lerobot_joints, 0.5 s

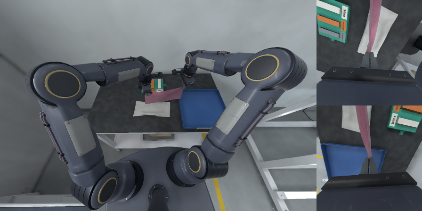R joints 5 25 6 91 -26 58 -83, 513 -264 954, 12 1 -99, 99 7 12, 2. L joints -27 42 9 84 -31 64 -37, 492 -14 955, 13 2 -99, -99 -6 -13, 2. Torso joints 472. Base. Camera 43 -13 1474, 55 -9 -83, -17 -99 0
{"right_j1.pos": 5.3, "right_j2.pos": 25.4, "right_j3.pos": 5.8, "right_j4.pos": 91.3, "right_j5.pos": -25.8, "right_j6.pos": 58.5, "right_j7.pos": -83.0, "right_grip.pos": 2, "left_j1.pos": -26.5, "left_j2.pos": 41.9, "left_j3.pos": 9.5, "left_j4.pos": 84.2, "left_j5.pos": -31.3, "left_j6.pos": 63.9, "left_j7.pos": -37.3, "left_grip.pos": 2, "t1.pos": 471.7, "forward.pos": 0.0, "left.pos": 0.0, "turn_left.pos": 0.0}

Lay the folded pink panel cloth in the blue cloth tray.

{"right_j1.pos": 12.5, "right_j2.pos": 24.6, "right_j3.pos": 5.6, "right_j4.pos": 88.4, "right_j5.pos": -23.8, "right_j6.pos": 58.1, "right_j7.pos": -94.0, "right_grip.pos": 0, "left_j1.pos": -32.9, "left_j2.pos": 47.2, "left_j3.pos": 9.2, "left_j4.pos": 78.6, "left_j5.pos": -31.6, "left_j6.pos": 65.4, "left_j7.pos": -30.2, "left_grip.pos": 0, "t1.pos": 471.7, "forward.pos": 0.0, "left.pos": 0.0, "turn_left.pos": 0.0}
